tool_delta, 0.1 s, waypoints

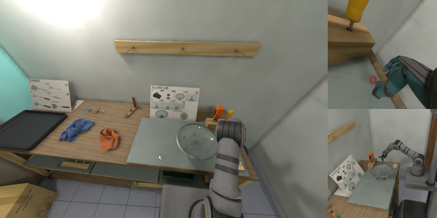R 520 703 460, -4 99 10, 95 0 32, 18, tips 13 18 90, 14 61 91, 5 37 63. Base. Camera 747, 0 67 75, 100 0 0

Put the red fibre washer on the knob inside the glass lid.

R500500503500500500499t500500500i500499500m500500500 B501500500
